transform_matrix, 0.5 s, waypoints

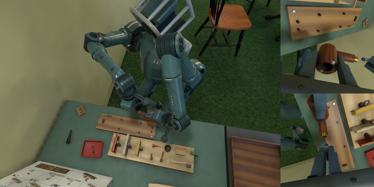R 350 130 213, -3 4 -100, 85 52 -1, 7. L 302 212 155, 14 -67 -73, 40 -63 66, 40. Base. Camera 544 471 962, -31 -43 -85, -76 65 -5
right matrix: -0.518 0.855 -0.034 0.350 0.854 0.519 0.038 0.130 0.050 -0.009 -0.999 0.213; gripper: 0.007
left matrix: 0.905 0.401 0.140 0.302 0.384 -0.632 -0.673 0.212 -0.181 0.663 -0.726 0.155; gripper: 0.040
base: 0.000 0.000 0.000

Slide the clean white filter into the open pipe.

right matrix: -0.525 0.850 -0.034 0.345 0.850 0.526 0.038 0.137 0.050 -0.009 -0.999 0.208; gripper: 0.005
left matrix: 0.905 0.402 0.140 0.302 0.384 -0.631 -0.674 0.212 -0.182 0.663 -0.726 0.155; gripper: 0.030
